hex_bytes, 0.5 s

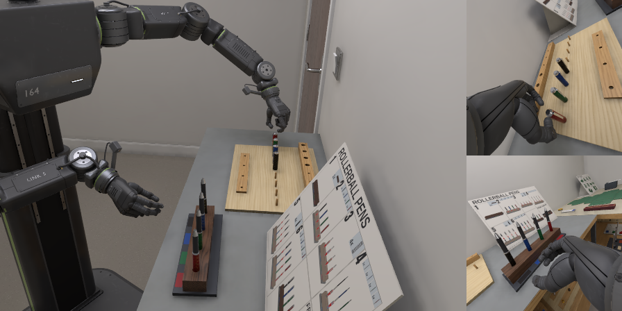R -177 543 777, 80 53 28, 32 0 -95, 26, tips 13 20 104, 20 58 105, 5 59 105, -8 34 55, -18 33 50. L 156 535 1211, -1 100 0, -58 0 81, 15, tips 14 -20 91, 14 -59 91, 6 -37 62, -8 -34 55, -18 -33 50. Base. Camera 616, 1 46 89, 100 -2 0

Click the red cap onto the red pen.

800800800800800800AD98008008008008008008008008008008008008008008007F97F38EE8127F5801D07800800800800800800800800800800800800800800800800800800
